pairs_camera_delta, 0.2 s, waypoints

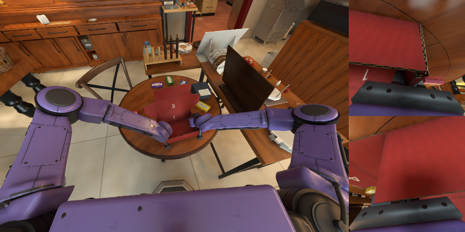R 114 23 756, -17 -5 98, -96 22 -15, 7. L -92 86 717, -18 8 98, -96 22 -19, 15. Base. Head -4 55. Camera 660, 0 -58 -82

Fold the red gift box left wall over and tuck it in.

R: position x=+0 y=+2 z=+4 rotation rx=+0.0 ry=-0.1 rz=+0.0 grip=-7 | L: position x=-2 y=+11 z=+17 rotation rx=+0.2 ry=-0.2 rz=+0.2 grip=-2 | base forward=+0 left=+0 turn_left=+0.0 | head pan=-0.1 tilt=-0.1
